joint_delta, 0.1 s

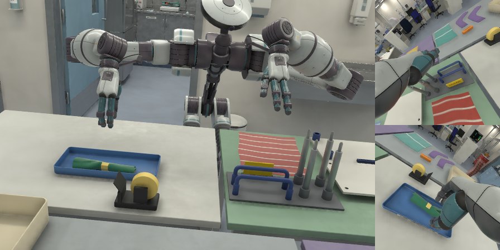R joints 128 75 -79 108 72 -74 40, 746 -447 988, 0 1 -100, 99 -10 -1, 56, tips 21 19 153, 30 96 154, 6 96 154. L joints 123 37 -60 109 61 -103 61, 761 94 1079, 0 0 -100, -100 -2 0, 35, tips 72 -128 92, 38 -177 119, 6 -189 125. Torso joints 291. Base. Camera 1891 -270 1459, -92 7 -39, 4 100 8

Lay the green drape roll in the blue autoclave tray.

done
